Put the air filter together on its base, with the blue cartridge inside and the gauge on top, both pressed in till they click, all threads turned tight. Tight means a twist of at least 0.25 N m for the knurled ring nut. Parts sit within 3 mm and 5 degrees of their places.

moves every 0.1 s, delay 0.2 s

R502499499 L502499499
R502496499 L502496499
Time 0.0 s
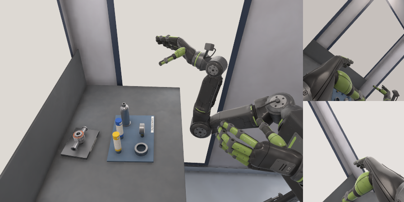C540 R505609458402519500493460592096t515488623i521606624m504606625r487607622l472604602e551687431 L551603352463503593591523535096t515512623i521394624m504394625r487393622l472396602e573663268

R501489499e500491500 L502490499e500491500
R501481500e500483500 L501482500e500483500
R502474500e499476500 L501475500e499477501
R502474499e498475500 L501474499e499476501
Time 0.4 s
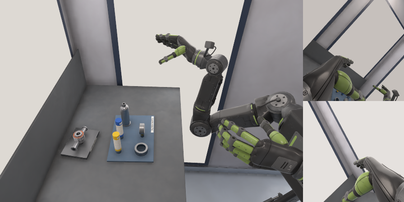C540 R505605458402519500493460592096t515488623i521606624m504606625r487607622l472604602e551682431 L551598352463503593591523535096t515512623i521394624m504394625r487393622l472396602e573659268

R502476499e499478500 L502476499e500478500
R501479499e500481500 L502479499e501481500
R502482500e502484499 L502483499e502485499
R502490500e504492499 L502491499e503492498
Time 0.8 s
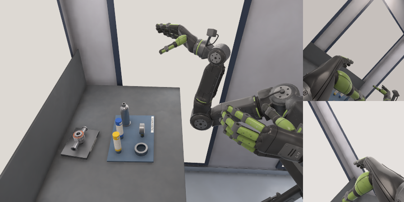C540 R505594458402519500493460592096t515488623i521606624m504606625r487607622l472604602e550672431 L551588352463503593591523535096t515512623i521394624m504394625r487393622l472396602e573649269

hold
hold
hold
hold
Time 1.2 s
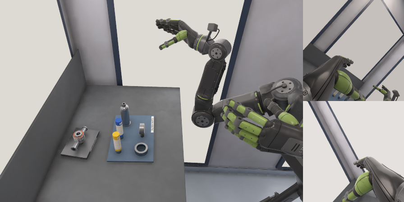C540 R505592459402519500493460592096t515488623i521606624m504606625r487607622l472604602e551670431 L551586352463503593591523535096t515512623i521394624m504394625r487393622l472396602e573647268

hold
B502504507
B506514522
B510526540
R500496490 B512534553
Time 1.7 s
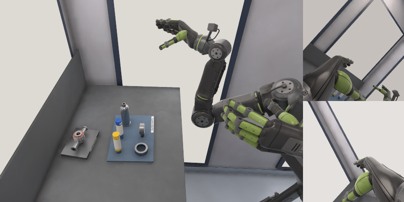C540 R504593457402519499491461592096t515488623i521606624m504606625r487607622l472604602e549670426 L552586350462503592590523536096t515512623i521394624m504394625r487393622l472396602e575647264

B513538557
B512535553
B510527541
B505514523
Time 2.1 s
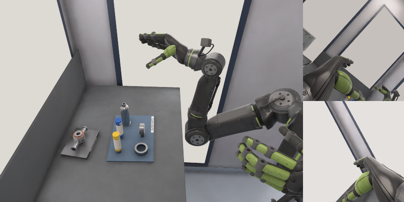C540 R489592415403519483477460589096t515488623i521606624m504606625r487607622l472604602e538670394 L552586318448503585584522550096t515512623i521394624m504394625r487393622l472396602e591647238

hold
hold
hold
hold
